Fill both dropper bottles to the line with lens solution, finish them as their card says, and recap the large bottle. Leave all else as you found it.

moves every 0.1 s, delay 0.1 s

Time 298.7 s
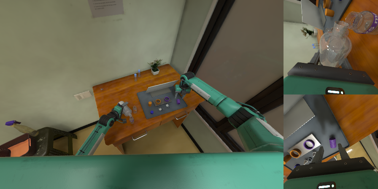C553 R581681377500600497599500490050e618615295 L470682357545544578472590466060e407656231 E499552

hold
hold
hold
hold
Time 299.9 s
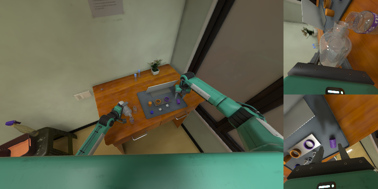C553 R581681377500600497599500490050e618615295 L470681357546543578472590466060e407656231 E499552

hold
hold
hold
L499500499
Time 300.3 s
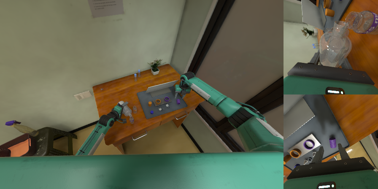C553 R581681377500600497599500490050e618615295 L470681357546543578472590466060e407656231 E499552

L499500499502500502500
hold
hold
hold
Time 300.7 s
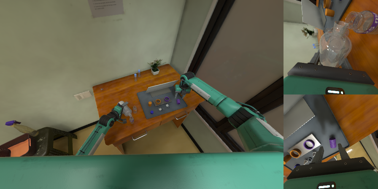C552 R581681377500600497599500490050e618615295 L470681357545543578472590467060e408656230 E499552

hold
hold
hold
hold
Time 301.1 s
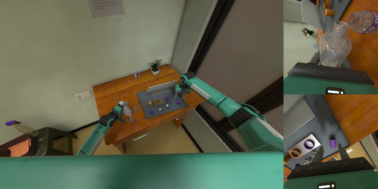C552 R581681377500600497599500490050e618615295 L470681357545543578472590467060e408656230 E499552

hold
hold
hold
hold
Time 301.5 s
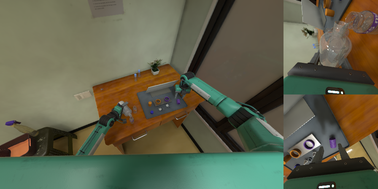C552 R581681377500600497599500490050e618615295 L470681357545543578472590467060e408656230 E499552

hold
hold
hold
hold
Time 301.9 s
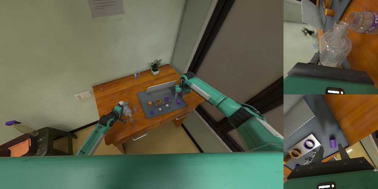C552 R581681377500600497599500490050e618615295 L470681357545543578472590467060e408656230 E499552

hold
hold
L498501500
hold
